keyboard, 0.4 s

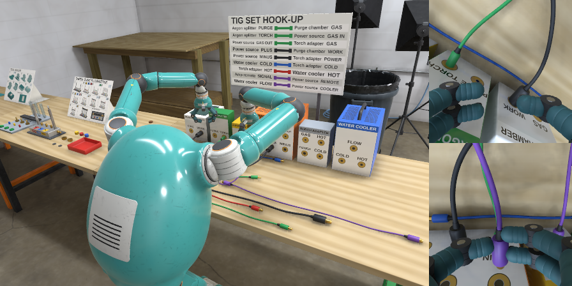R 133 643 1327, 9 98 16, -87 -1 50, 8, tips 0 -15 130, 12 9 131, -12 13 131. L -93 609 1480, 0 99 13, -100 1 -1, 31, tips 0 25 129, 12 -24 131, -12 -24 130. Base. Camera 762, -3 44 90, 100 7 0

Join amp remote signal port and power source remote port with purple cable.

R> r1 x8 L> a13 r2 w8 q3
